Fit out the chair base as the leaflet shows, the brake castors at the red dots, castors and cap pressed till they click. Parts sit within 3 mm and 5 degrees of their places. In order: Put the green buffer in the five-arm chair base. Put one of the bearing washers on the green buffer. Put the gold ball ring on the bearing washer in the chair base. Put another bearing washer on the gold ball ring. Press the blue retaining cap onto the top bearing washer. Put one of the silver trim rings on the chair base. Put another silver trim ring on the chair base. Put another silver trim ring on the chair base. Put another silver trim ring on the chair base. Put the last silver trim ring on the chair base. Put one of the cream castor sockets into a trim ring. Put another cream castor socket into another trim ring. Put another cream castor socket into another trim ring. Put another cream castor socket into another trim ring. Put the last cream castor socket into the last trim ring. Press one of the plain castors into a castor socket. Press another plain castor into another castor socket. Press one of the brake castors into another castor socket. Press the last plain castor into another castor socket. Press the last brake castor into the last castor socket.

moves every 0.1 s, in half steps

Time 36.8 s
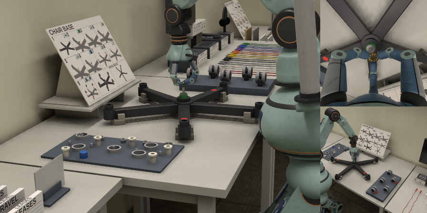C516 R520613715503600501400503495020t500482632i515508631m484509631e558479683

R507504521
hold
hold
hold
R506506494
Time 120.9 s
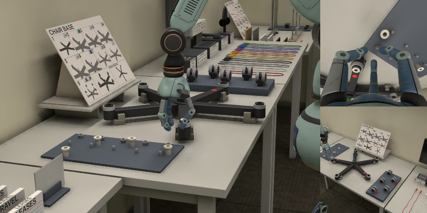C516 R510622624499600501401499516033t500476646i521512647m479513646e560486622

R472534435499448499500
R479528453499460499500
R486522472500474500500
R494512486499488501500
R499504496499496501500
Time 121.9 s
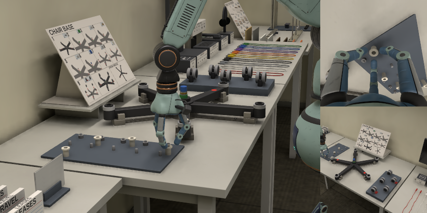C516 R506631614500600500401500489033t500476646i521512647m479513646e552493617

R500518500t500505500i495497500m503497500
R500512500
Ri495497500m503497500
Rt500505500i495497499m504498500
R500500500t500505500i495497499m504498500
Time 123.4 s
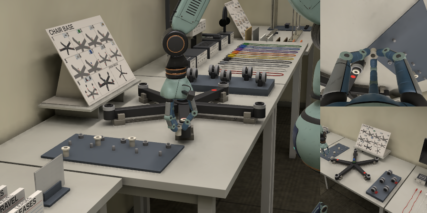C516 R515621623502600502401502513018t500482646i513508646m485509646e560485620

R570488566506536494500
R570490568506538494500
R569492567507536496500
R569492567507536496500
R569492567507536496500i485488490m515489491
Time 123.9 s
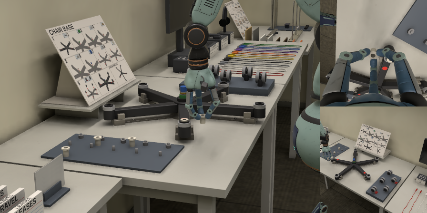C516 R534618642507600505411504545018t500482646i513508646m485509646e569479628

R569494567507536496500
R570492566510536496500
R572492567510536496500
R570492568510536496500
R570492568509536497500
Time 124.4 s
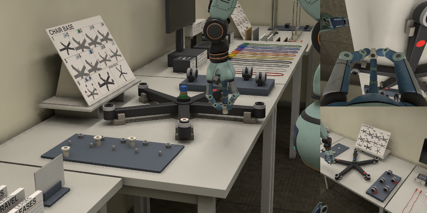C516 R554616660512599509431502573018t500482646i513508646m485508646e577475635

R569492567509538497500
R569492567511536497500
R569492567511536497500
R567492568511536497500
R569494570511536497500t500515492i486487490
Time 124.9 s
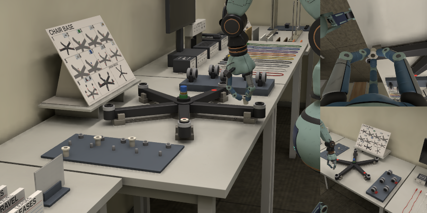C516 R572614678517598512460496592018t500482646i513508646m485508646e585473642

R566496564511534497500
R560498558510530499500
R544502544510522499500
R529506530507516499500
R514504517504508499500
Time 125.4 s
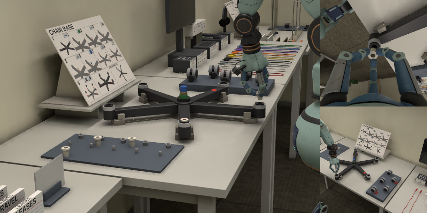C516 R585614690520597514481489598018t500482646i514507646m485508645e589474649

hold
hold
hold
R499510501497500500500
R499518504493502501500
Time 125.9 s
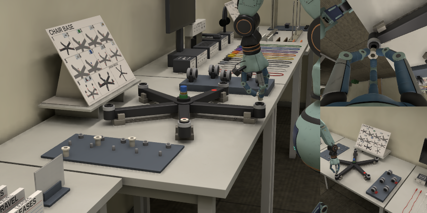C516 R585616691521597514482490598018t500482646i514507646m485508645e589475650

R499516504
R499512501m514489491
R497506497
R497504497
R497502497
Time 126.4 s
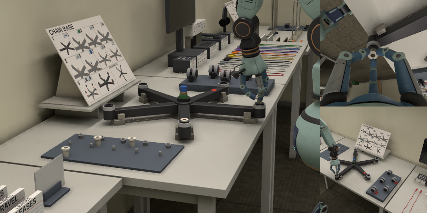C516 R585618691520597512482492598018t500482646i514507646m485508645e587477653

R497502497499500501500
R500502500493500507500
R504504504486500514500
R507506504484498518500
R508508506483498520500
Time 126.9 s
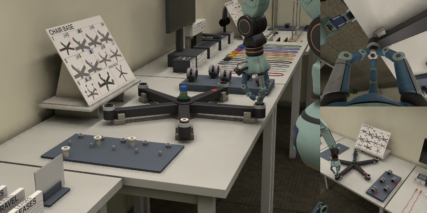C516 R585619691510599503482499598018t500482646i514507646m485508645e590477656

R506512506486500517500
R503512506489500514500
R503508503494500508500
hold
Rt500516492i486488491m513489492
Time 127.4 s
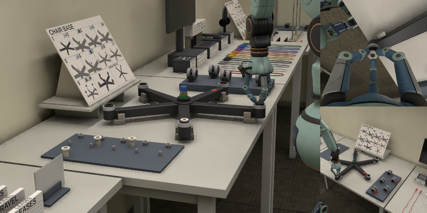C516 R586621692502600496482504598018t500482646i514507646m485508645e593479661

hold
Rt500513494i489491494m510491494
Rt500504498i496497498m504497498
Rt500499500i501500500m499501500
Rt500497500i503501500m498502500
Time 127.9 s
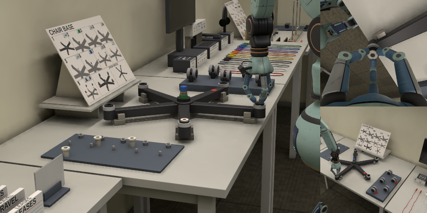C516 R586621692502600496482504598020t500480646i515507646m484508646e593479660

Rt500496500i504502500m496502500
Rm497502500
Ri504503500m498501500
Rt500499500m499501500
R500498500m499501501
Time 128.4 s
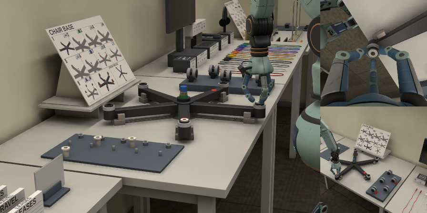C516 R586621692502600496482504598030t500476647i520511646m480510646e593479660

R500486500t500499500i502502500m499502501
R500474500
R500470500m499501500
R500472500
R500484500
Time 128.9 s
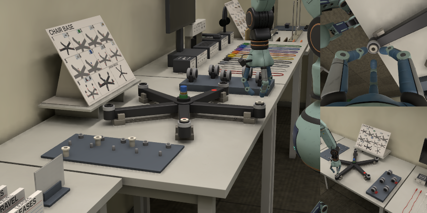C516 R586615692502600496482504598033t500476647i521512646m479512646e595475656

R500494500
hold
hold
B501499500
B508496500
B521490500
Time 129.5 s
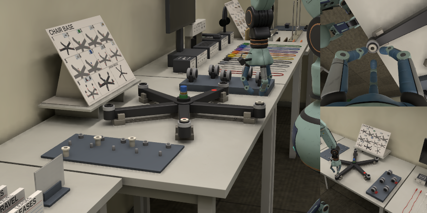C516 R585614693502600496482504598033t500475647i521512646m479512646e595475656

B535483501
B545478501
B549476501
B547477501
B539481500
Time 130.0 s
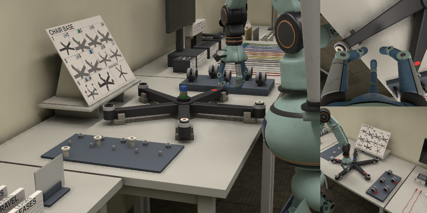C516 R565615713502600496482504598033t500475647i521512646m479512646e577475674

B526487500
B511495500
hold
hold
hold
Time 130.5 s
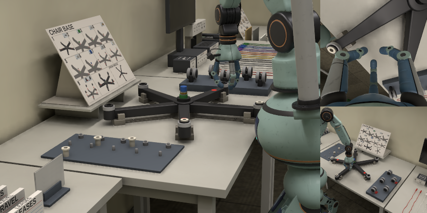C516 R562614716502600496482504598033t500475647i521512646m479512646e572475680

hold
hold
hold
hold
R487502487
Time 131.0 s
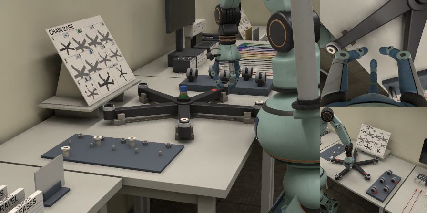C516 R562614716502600496482504598033t500475647i521512646m479512646e572475680

R472502471
R454504453
R440504442
R430506432501498501500
R427506426
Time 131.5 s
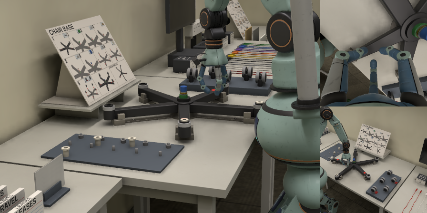C516 R547616702502600497481503598033t500475647i521512646m479512646e566474673

R426506424
R426506424
R426506427501500501500
R424506426
R426508424
